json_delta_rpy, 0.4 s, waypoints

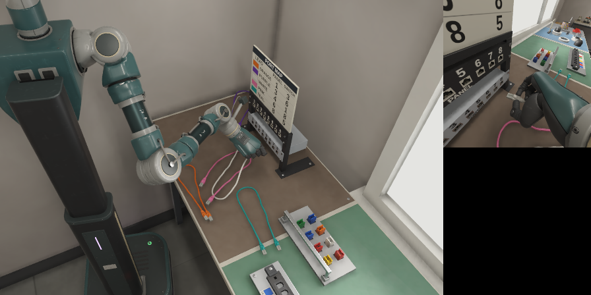R 46 -601 911, 22 -42 -88, -87 -50 2, 2, tips 18 34 106, 18 58 109, 6 45 63, -11 44 55, -22 43 50. Base. Camera -835 -306 1908, 67 -12 -73, -18 -98 0

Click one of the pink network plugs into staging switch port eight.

{"arm": {"position": {"x": -50.1, "y": -12.8, "z": -1.1}, "rotation": {"roll": 0.3, "pitch": 0.6, "yaw": -17.5}, "grip": 0.00, "thumb": {"thumb_x": 1.2, "thumb_y": 10.1, "thumb_z": -5.0}, "index": {"index_x": 2.0, "index_y": -11.0, "index_z": -6.2}, "middle": {"middle_x": 0.0, "middle_y": 0.0, "middle_z": 0.1}, "ring": {"ring_x": -0.2, "ring_y": 0.2, "ring_z": -0.2}, "little": {"little_x": 0.4, "little_y": 0.0, "little_z": -0.1}}}
